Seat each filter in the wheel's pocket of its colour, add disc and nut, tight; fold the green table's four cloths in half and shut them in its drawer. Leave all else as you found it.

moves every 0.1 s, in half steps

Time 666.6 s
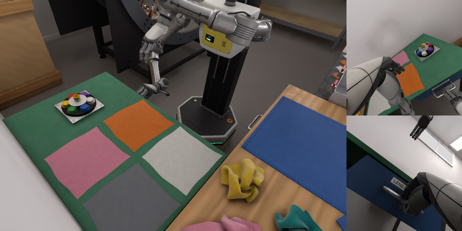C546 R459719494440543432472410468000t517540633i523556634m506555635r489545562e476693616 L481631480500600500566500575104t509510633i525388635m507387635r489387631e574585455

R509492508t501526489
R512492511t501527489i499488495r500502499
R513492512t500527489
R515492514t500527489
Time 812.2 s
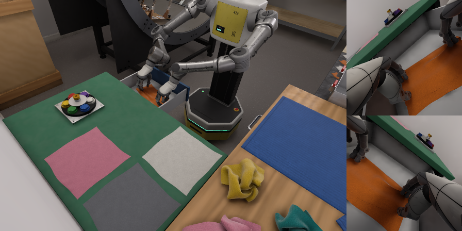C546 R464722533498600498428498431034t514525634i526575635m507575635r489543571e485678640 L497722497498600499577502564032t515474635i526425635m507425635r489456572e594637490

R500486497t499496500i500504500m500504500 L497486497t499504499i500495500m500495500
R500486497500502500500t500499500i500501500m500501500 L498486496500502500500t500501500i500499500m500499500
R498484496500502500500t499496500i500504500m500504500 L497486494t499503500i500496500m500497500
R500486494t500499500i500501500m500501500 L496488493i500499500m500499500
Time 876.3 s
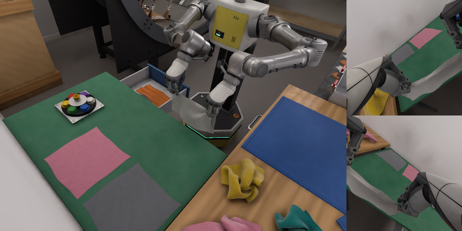C546 R512653441500600499435499424000t516533634i525548633m506548634r489547560e511631544 L548653408499600499570501572000t517461636i526449635m506448635r489453560e649601455

Rt502516495 Lt502480493 B453478499
Rt502516495 Lt502480493 B462482499
Rt502516495 Lt502480493 B473487500
Rt502516495 Lt502479493 B485492500
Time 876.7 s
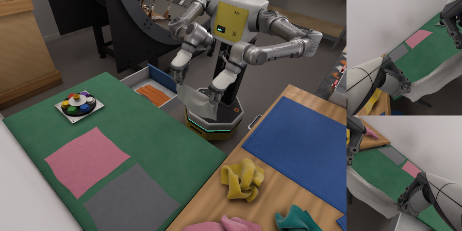C546 R516653457499600499435499424000t516533634i525548633m506548634r489547560e516631561 L553653425499600499570502572000t517461636i526449635m506448635r489453560e654602472

Rt502516495 Lt502479493
Rt502516495 Lt502480493
Rt502516495 Lt502480493
Rt502516495 Lt502480493
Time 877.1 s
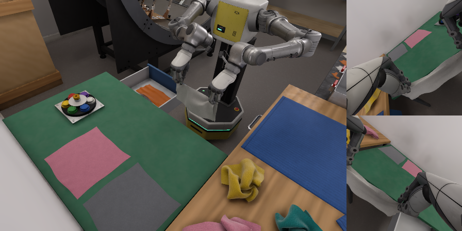C546 R516654459500600499435499424000t516533634i525548633m506548634r489547560e516631563 L553654426499600499570501572000t517461636i526449635m506448635r489453560e654602473

Rt502516495 Lt502479493
Rt502516495 Lt502479493
Rt502516495 Lt502480493
Rt502516495 Lt502480493
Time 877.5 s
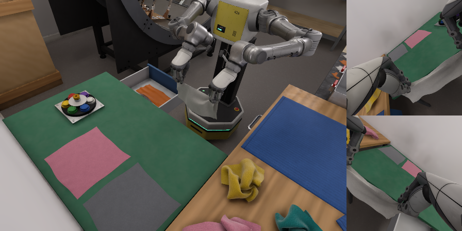C546 R517653459500600499435499424000t516533634i525548633m506548634r489547560e516631563 L553653427499600499570501572000t517461636i526449635m506448635r489453560e654601473

R500498503t502516495 Lt502480493
Rt502516495 Lt502479493
Rt502516495 Lt502479493
Rt502516495 Lt502480493
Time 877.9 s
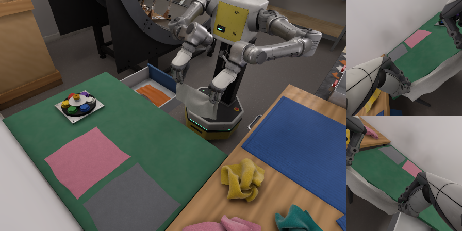C546 R517653459500600499435499424000t516533634i525548633m506548634r489547560e516631563 L553653427499600499570501572000t517461636i526449635m506448635r489453560e654601473

Rt502516495 Lt502480493
Rt502516495 Lt502480493
Rt502516495 Lt502479493
Rt502516495 Lt502479493
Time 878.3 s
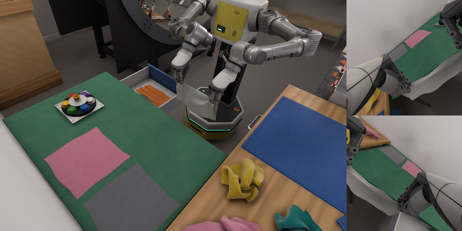C546 R517653459500600499435499424000t516533634i525548633m506548634r489547560e516631563 L553653427499600499570501572000t517461636i526449635m506448635r489453560e654601473

Rt502516495 Lt502480493
Rt502516495 Lt502480493
Rt502516495 Lt502480493
Rt502516495 L499498504t502479493
